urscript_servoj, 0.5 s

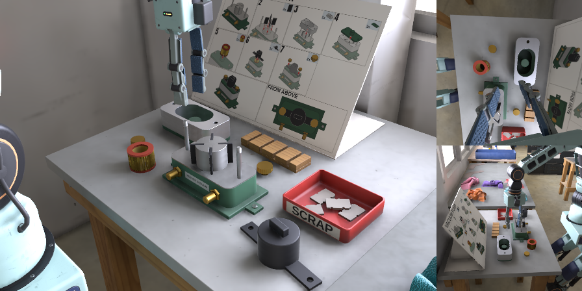R joints -26 17 -12 104 4 61 -96, 465 120 142, -1 -1 -100, 95 30 -1, 52. Torso joints 279. Camera -55 -538 513, 57 64 -51, 73 -68 -5
servoj([-0.4548, 0.2950, -0.2176, 1.8092, 0.0651, 1.0568, -1.6671])
rq_move(159)
set_torso([0.279])

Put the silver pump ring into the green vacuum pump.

servoj([-0.5297, 0.5392, -0.2496, 1.6315, 0.1511, 0.9979, -1.3496])
rq_move(89)
